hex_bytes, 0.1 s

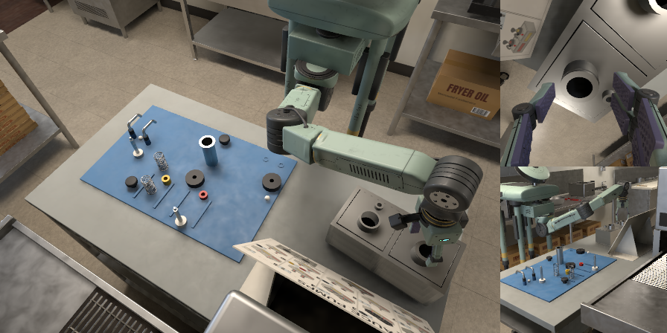R 347 703 288, 20 98 -1, 1 0 100, 66. Base. Camera 1774, -4 81 59, 100 5 0

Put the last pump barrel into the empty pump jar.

8CD8987B980080080072E800800800
